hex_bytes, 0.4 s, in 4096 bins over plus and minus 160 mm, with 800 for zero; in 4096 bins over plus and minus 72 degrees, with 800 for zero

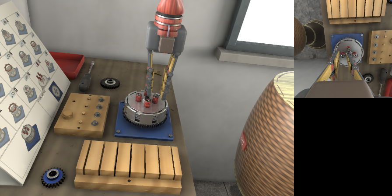R 65 324 543, 0 100 0, -100 0 -2, 25. Base. Camera 1256, 6 55 84, 99 -12 0

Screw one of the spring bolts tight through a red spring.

8A39A277B8007FE69CE1A800800800
